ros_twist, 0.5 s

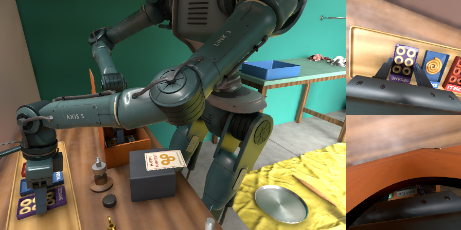R 322 -110 21, 0 -1 -100, -12 -99 1, 63. L 567 69 21, 18 0 -98, -3 -100 -1, 57. Base. Camera 494 568 413, -46 -79 -40, -87 50 0

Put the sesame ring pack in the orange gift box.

right_twist: {linear: {x: -0.010, y: -0.025, z: 0.181}, angular: {x: 0.00, y: 0.00, z: 0.00}}
right_gripper: {position: 0.068}
left_twist: {linear: {x: -0.039, y: 0.055, z: 0.168}, angular: {x: 0.00, y: 0.00, z: -0.02}}
left_gripper: {position: 0.055}
cmd_vel: {linear: {x: 0.000, y: 0.000}, angular: {z: 0.000}}
